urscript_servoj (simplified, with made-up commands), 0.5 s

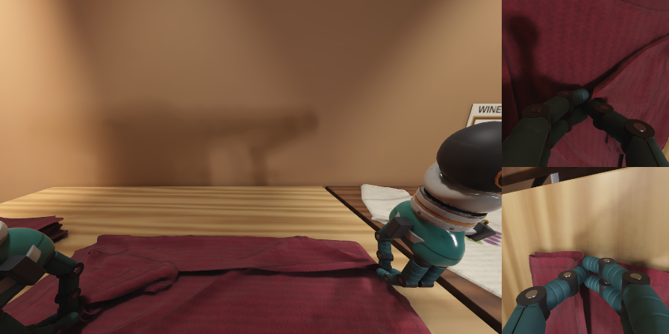R joints 77 71 -89 118 -124 61 77, 452 -249 35, 34 -1 -94, -94 1 -34, 0, tips 0 -6 146, 12 5 148, -12 5 147. L joints 64 78 -80 133 -130 65 81, 375 259 37, 32 -1 -95, 95 0 32, 0, tips 0 7 146, 12 -5 148, -12 -4 147. Torso joints 481. Base. Head 0 14. Camera 201 0 287, 97 0 -24, 0 -100 0
right: servoj([1.3381, 1.2310, -1.5524, 2.0673, -2.1625, 1.0574, 1.3521])
right: rq_move(255)
right: set_thumb([0.000, -0.006, 0.146])
right: set_index([0.012, 0.005, 0.148])
right: set_middle([-0.012, 0.005, 0.147])
left: servoj([1.1228, 1.3667, -1.3986, 2.3259, -2.2730, 1.1399, 1.4052])
left: rq_move(255)
left: set_thumb([0.000, 0.007, 0.146])
left: set_index([0.012, -0.005, 0.148])
left: set_middle([-0.012, -0.004, 0.147])
set_torso([0.481])
set_base([0.000, 0.000, 0.0000])
set_head([0.0013, 0.2435])

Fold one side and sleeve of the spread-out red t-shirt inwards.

right: servoj([1.3849, 1.1686, -1.5474, 1.9035, -1.8556, 1.1054, 1.1343])
right: set_thumb([0.000, 0.023, 0.128])
right: set_index([0.012, -0.019, 0.134])
right: set_middle([-0.012, -0.018, 0.135])
left: servoj([1.1873, 1.3218, -1.3949, 2.1926, -1.9895, 1.1648, 1.2340])
left: set_thumb([0.000, -0.023, 0.128])
left: set_index([0.012, 0.020, 0.134])
left: set_middle([-0.012, 0.016, 0.136])
set_head([0.0013, 0.2409])
